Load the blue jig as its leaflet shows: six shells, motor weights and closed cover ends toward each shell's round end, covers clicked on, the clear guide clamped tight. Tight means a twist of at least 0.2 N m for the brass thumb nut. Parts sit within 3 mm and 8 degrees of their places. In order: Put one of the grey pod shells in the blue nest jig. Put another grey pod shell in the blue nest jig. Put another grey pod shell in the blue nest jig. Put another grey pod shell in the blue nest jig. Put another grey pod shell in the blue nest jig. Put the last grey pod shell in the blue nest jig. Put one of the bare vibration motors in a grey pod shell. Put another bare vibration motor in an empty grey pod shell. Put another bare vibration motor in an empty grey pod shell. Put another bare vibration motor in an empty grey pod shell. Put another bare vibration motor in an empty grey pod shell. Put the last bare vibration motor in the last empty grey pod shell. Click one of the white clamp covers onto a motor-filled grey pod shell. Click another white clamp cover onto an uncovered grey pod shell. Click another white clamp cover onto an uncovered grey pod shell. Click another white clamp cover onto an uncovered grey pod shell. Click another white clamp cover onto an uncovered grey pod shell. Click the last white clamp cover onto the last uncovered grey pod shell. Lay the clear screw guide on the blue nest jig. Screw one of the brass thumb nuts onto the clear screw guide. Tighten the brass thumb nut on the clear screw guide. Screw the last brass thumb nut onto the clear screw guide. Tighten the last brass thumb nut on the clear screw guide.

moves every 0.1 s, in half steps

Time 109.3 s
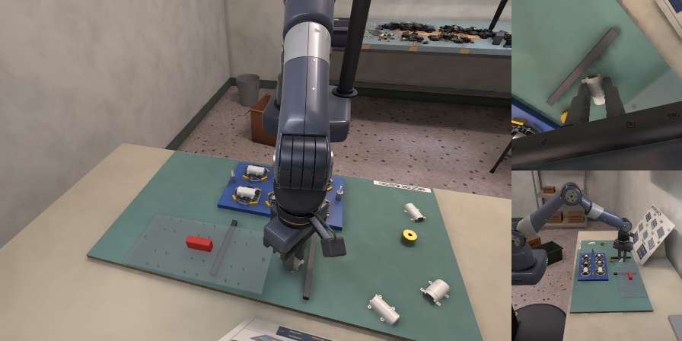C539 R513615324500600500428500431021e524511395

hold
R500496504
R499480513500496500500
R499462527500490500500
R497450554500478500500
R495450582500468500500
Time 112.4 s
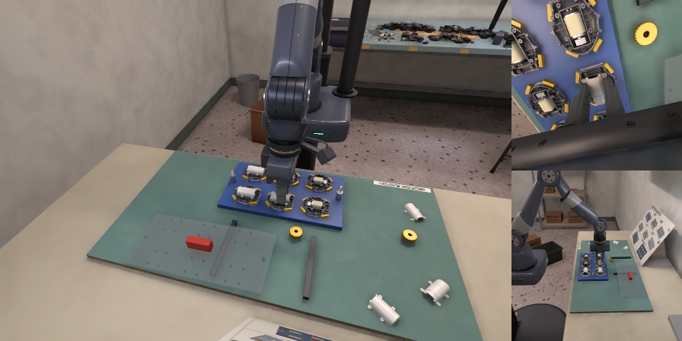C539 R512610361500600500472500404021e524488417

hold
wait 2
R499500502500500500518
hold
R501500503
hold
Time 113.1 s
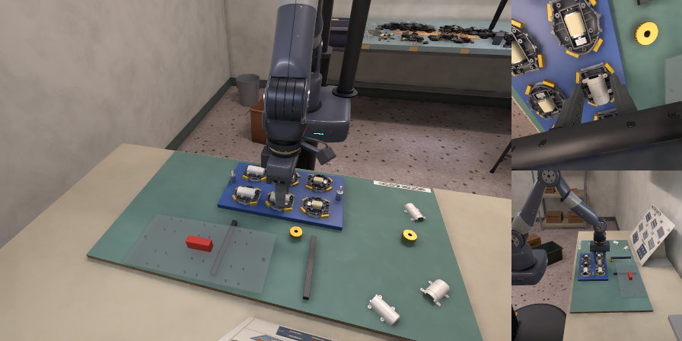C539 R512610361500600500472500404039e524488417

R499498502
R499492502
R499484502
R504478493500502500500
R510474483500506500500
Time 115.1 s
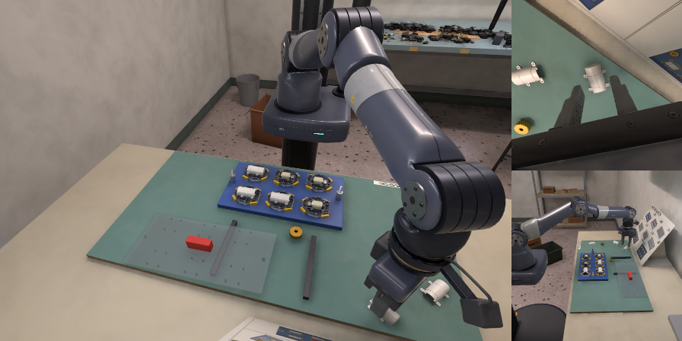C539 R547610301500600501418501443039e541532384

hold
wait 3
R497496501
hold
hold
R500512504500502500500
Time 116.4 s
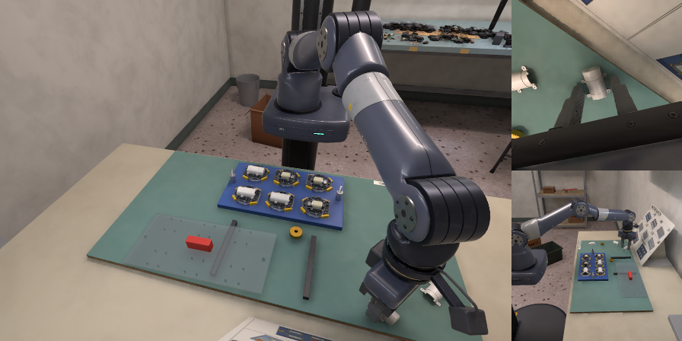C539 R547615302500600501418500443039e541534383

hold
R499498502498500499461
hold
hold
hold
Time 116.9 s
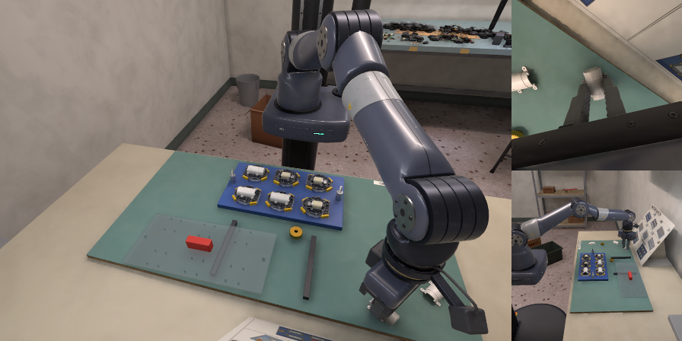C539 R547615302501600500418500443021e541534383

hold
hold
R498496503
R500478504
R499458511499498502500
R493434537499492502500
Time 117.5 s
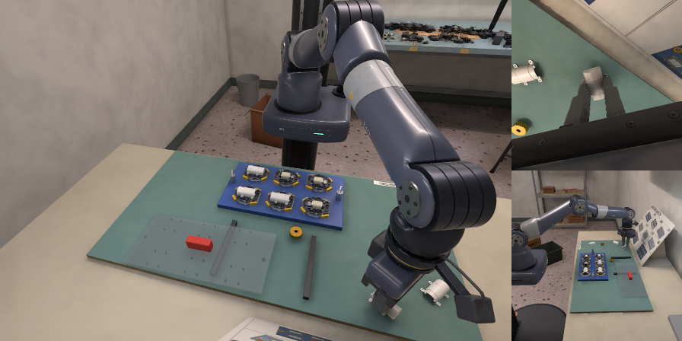C539 R547610304500600500419500442021e541530385

R486422568500484500500
R481436598501474498500
R478464616502468501500
R477486625502468501500
R477496630500466500500
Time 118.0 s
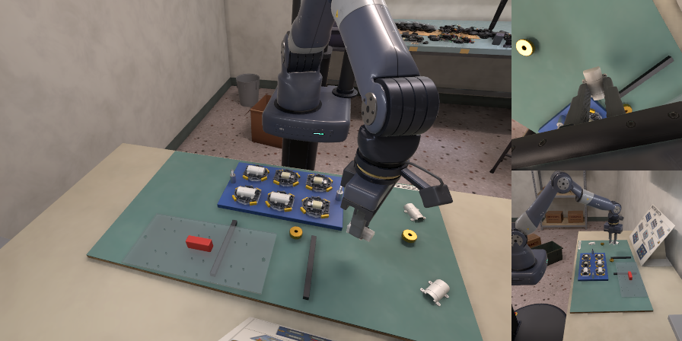C539 R542598332500600499437499423021e538499404

R476498631500466500500
R476498631502466501500
R477500630503466499500
R477502625503466499500
R480514608502472501500
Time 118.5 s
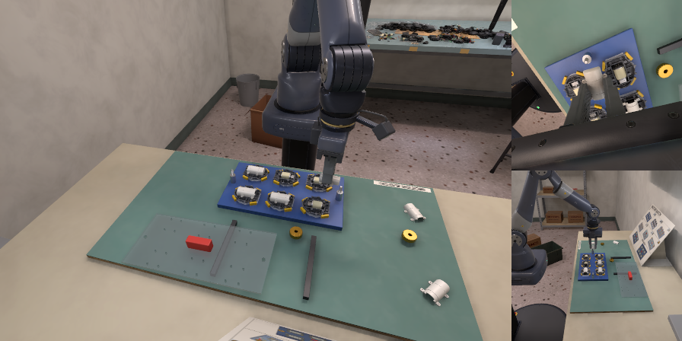C539 R536599367500600499465500406021e535482426

R483528587502478501500
R489536551500486500500
R495534520
R500522504
hold
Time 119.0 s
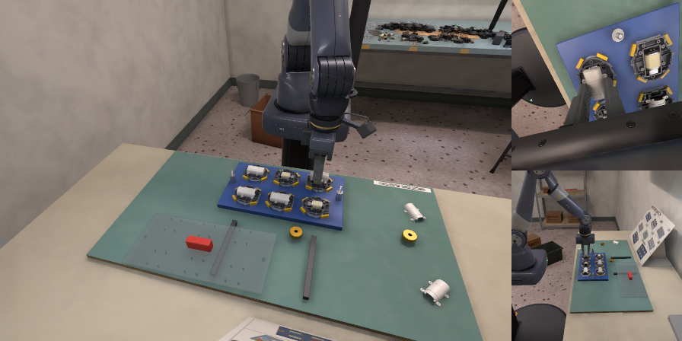C539 R534606376500600500473500404021e534481428

hold
R499498502
hold
R499502502
R499504502
R497506501
R498508499
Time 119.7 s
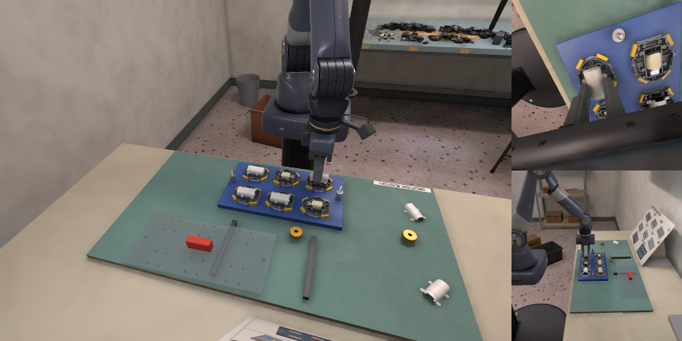C539 R534607376500600500472500404021e534481427

R500510500
R499510502
R499510502
R499510502
R499510502
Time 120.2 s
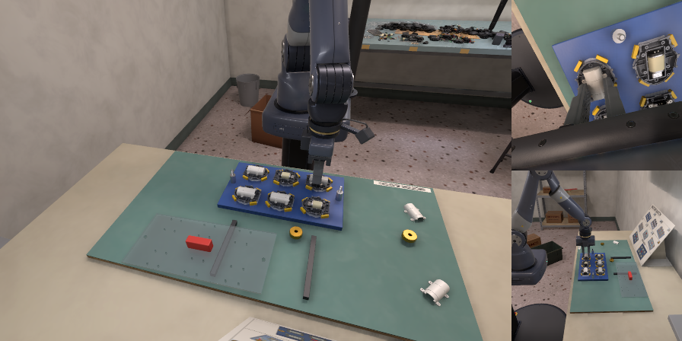C539 R534609376500600500472500404021e534482425

R499514502
R499518502
R500500500
R499500502
hold
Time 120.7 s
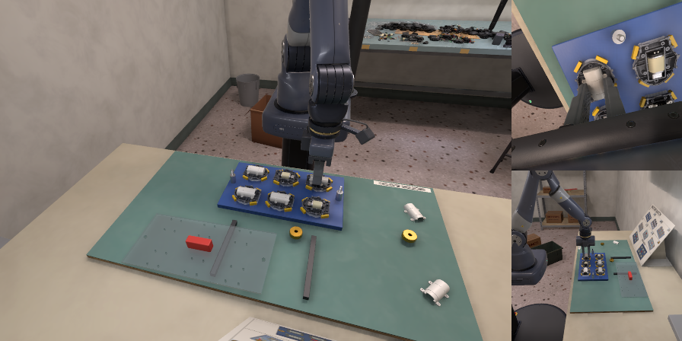C539 R534610376500600500472500404021e534482425

hold
hold
R499500502
R499500502500500500534
hold
hold
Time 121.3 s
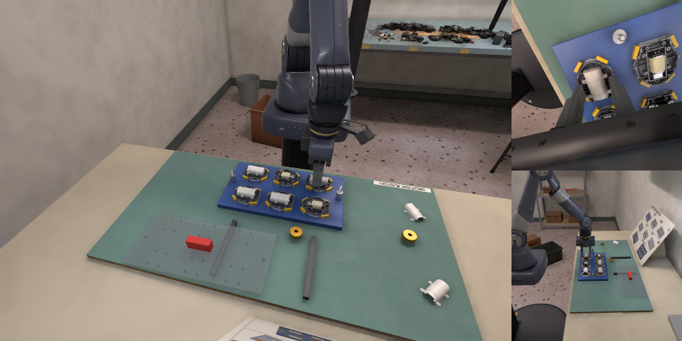C539 R534610376500600500472500404040e534482425

R499498502
hold
hold
R499498502
R499484502
R499466502
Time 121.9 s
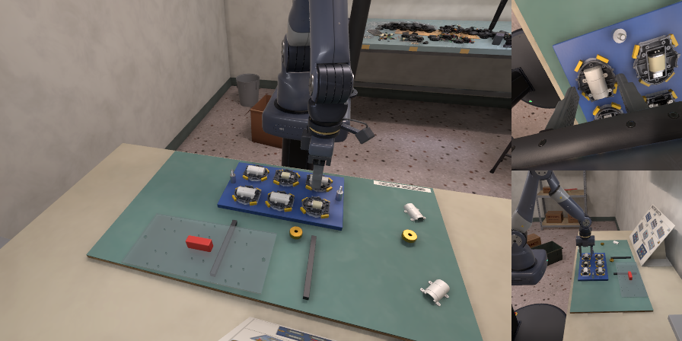C539 R534609376500600500472500404055e534482426

R508456498500498500500
R521458491500494500500
R547472478502488501500
R575490465500482500500
R596500456500476500500
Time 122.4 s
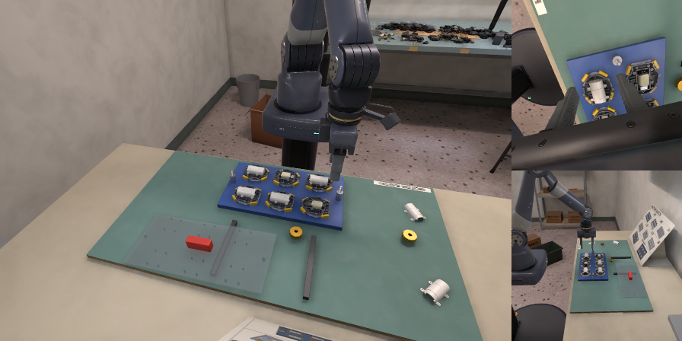C539 R542600372500600500479500402055e539480429

R603500453500474500500
R604500451501474498500
R604500451499474497500
R603516453498474499500
R596534456498476499500
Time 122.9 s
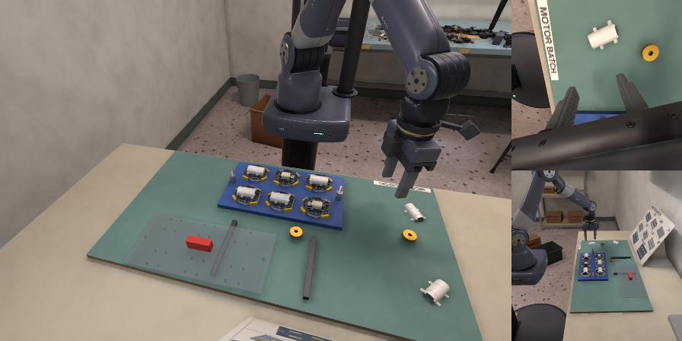C539 R570601358500600500503500400055e553489419

R568540470501482498500
R540538482501490498500
R516524493498496499500
hold
hold
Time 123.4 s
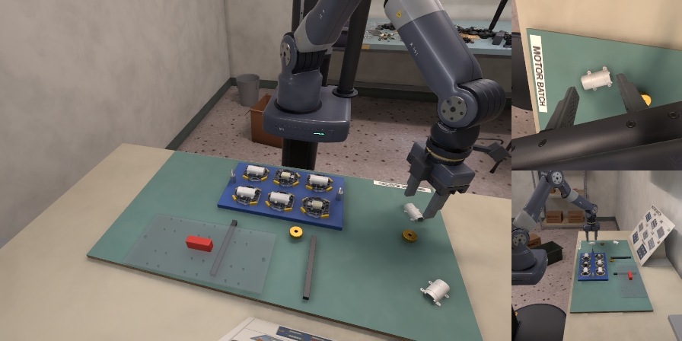C539 R584610352499600500515500401055e559496412

hold
R499510502
R499524502
R499526502501502498500
R499520502
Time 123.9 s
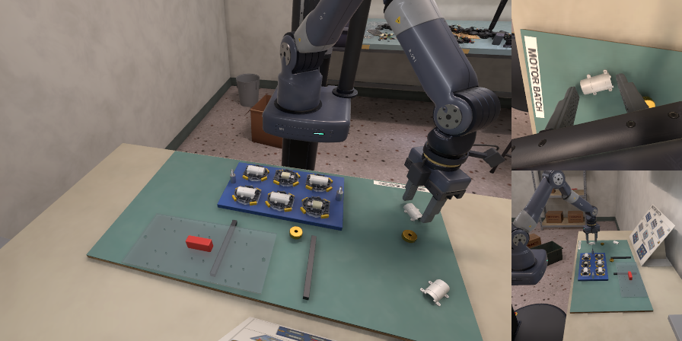C539 R584613352500600500515500401055e560498410

R497512501
hold
hold
hold
R499498502500500500460
R499498502500500500460
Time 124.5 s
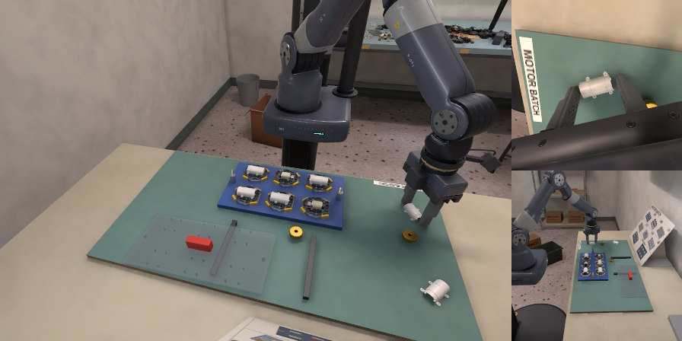C539 R584616352500600500514500401049e560499409

R499498502500500500460
R499498502500500500460
R499498502498500499490
R499498502498500499490
R496490502500498500490
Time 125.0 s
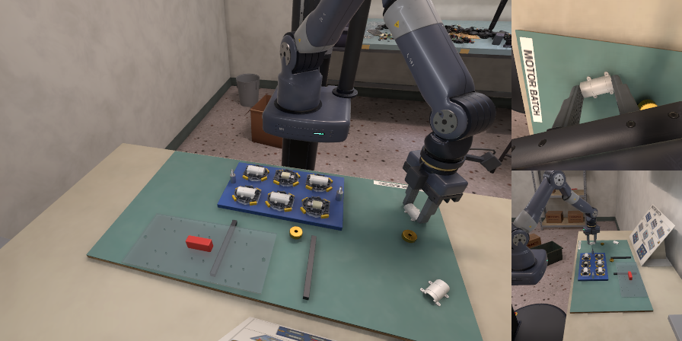C539 R584615352501600500514500401042e560498410

R496474502
R477452503500488500500
R447432504500470500500
R414422506500448500500
R388426507499432502500
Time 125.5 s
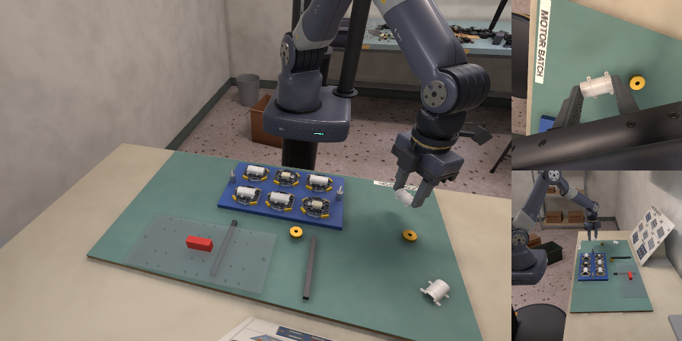C539 R573602353501600500537500407042e552490416

R372450510499424502500
R370482511499422502500
R369516508499420502500
R376548508499424502500
R402556506499440502500
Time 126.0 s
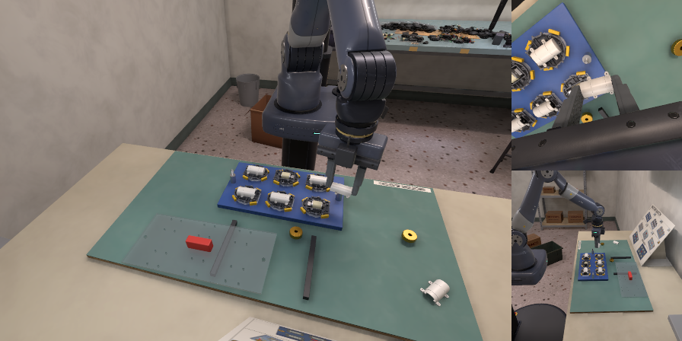C539 R538600355501600500590499456042e536486419

R440542505499464502500
R468528503501480503500
hold
hold
R501498503
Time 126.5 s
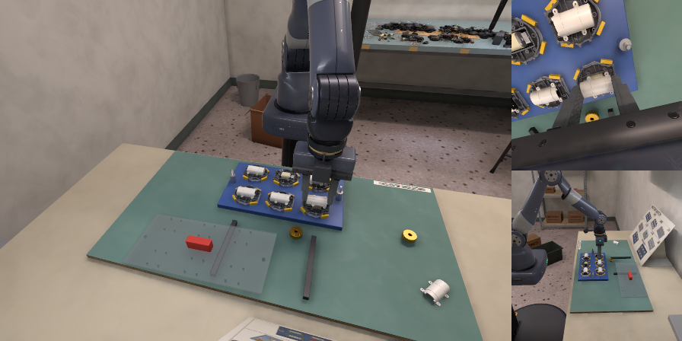C539 R530607356500600500596500473042e533488416

hold
R498500503
R498502503
R498506503
R498508503
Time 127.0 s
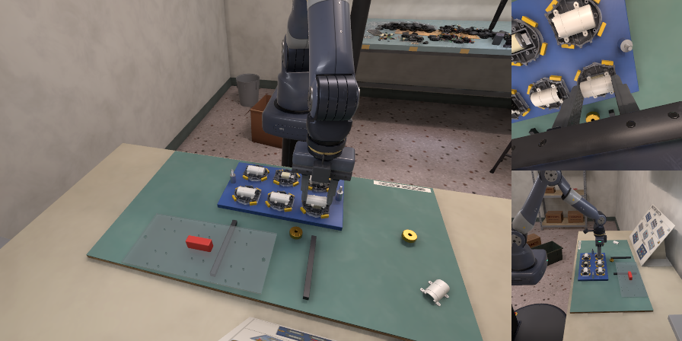C539 R530608356500600500596500472042e532489416

R499508502
R499508502
R499510502
R499510502
R499510502
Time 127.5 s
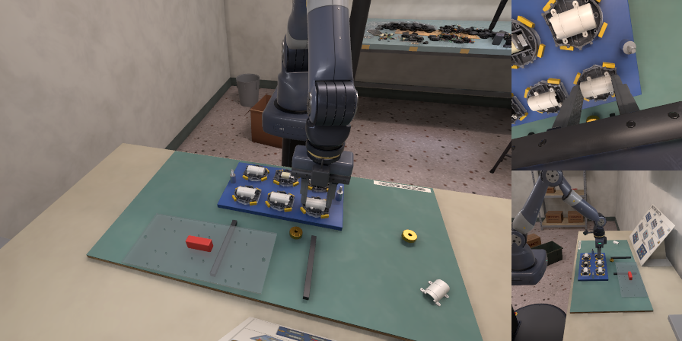C539 R529610356500600500596500472042e532489414

R499514502
R499516502
R500500500
R499500502
hold
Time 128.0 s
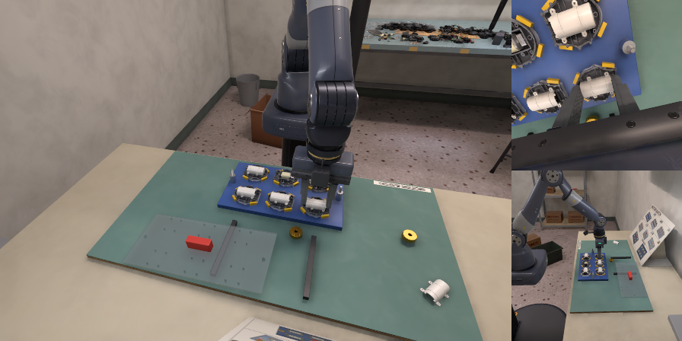C539 R530610356500600500596500472042e532490414

hold
hold
hold
R499500502500500500513
hold
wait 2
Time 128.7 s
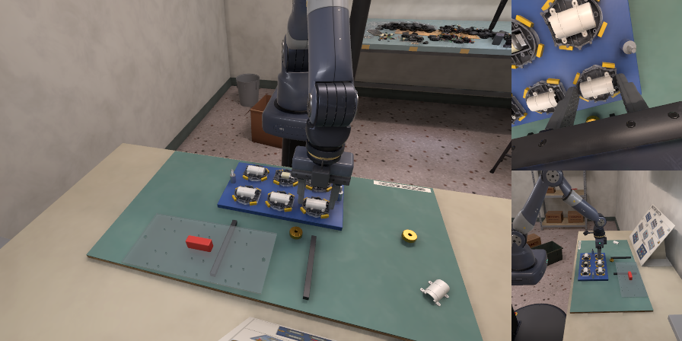C539 R529610356499600500596500472055e532490414

hold
R501488503
R502470501
R515466486499492497500
R533474462499480497500
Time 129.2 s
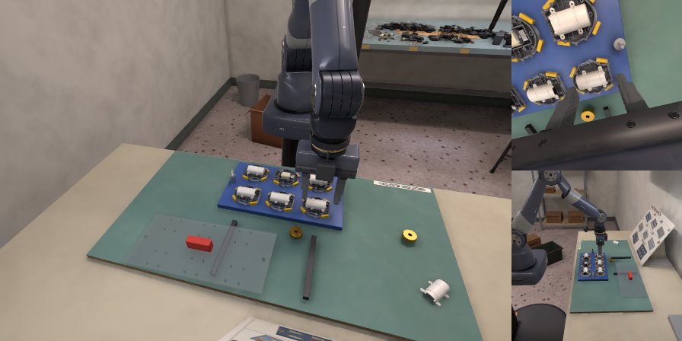C539 R532605354501600500597499477055e533488416

R554486441500470500500
R571494423499460502500
R579498414500456500500
R582500409500454500500
R580500412498456499500
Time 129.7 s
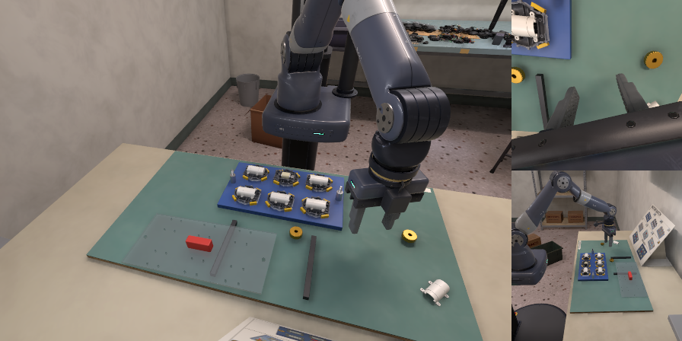C539 R552604331500600500599500515055e542499404

R583498411498454499500
R579502414498456499500
R574512418498458499500
R557522436498468499500
R533528462498480499500
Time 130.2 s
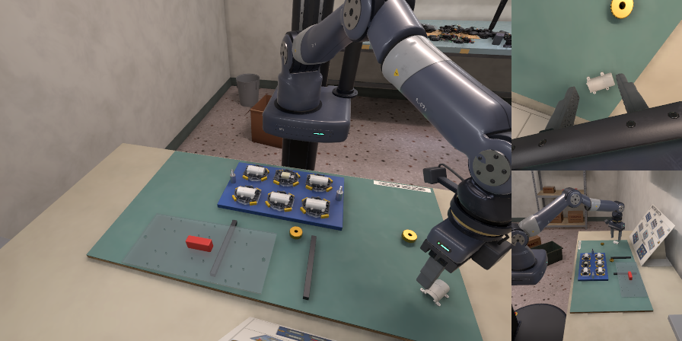C539 R571607310500600501587500550055e553522390

R515522481498490499500
R505510496
hold
hold
R497500501
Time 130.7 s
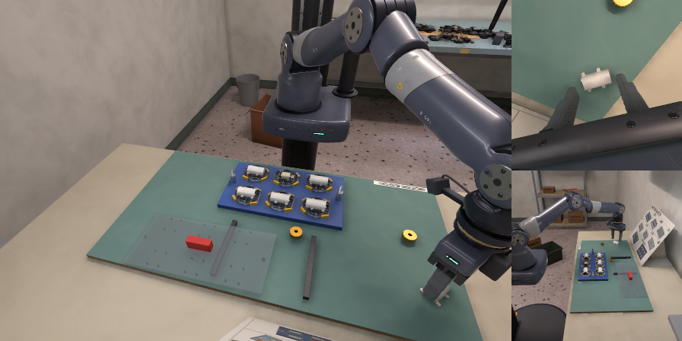C539 R573610308500600500585500552055e554527388

R497510501
R499522502
R498524503
R499520502
R499510502
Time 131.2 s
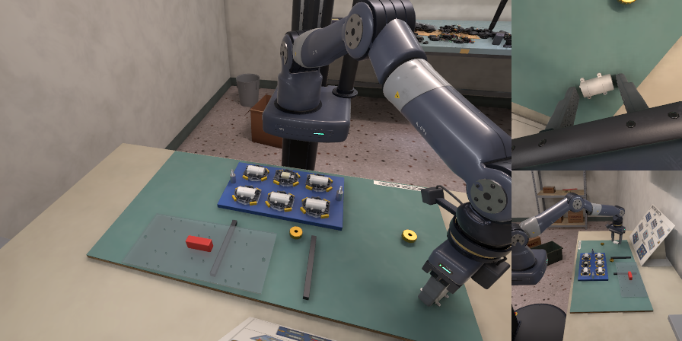C539 R573616308500600500586500552055e554530387

hold
hold
R499496502500498500460
R499498502500498500460
R498498503498500499460
